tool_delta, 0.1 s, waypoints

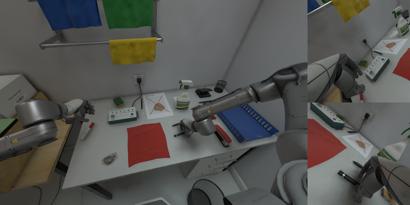R 202 664 417, 0 100 -1, -32 0 95, 12, tips 16 30 122, 18 71 124, 6 47 80, -11 44 71. L -336 450 377, 2 98 17, -14 18 -97, 26, tips 15 -29 134, 25 -72 135, 7 -72 135, -11 -72 131. Base. Head -11 43. Camera 1412, 0 68 73, 100 0 0

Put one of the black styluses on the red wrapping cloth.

R500501505500500500501t500500500i500499500m500500500r500500500 L500500500500500500501t500501500i500500500r500500500 B500500500 E497499
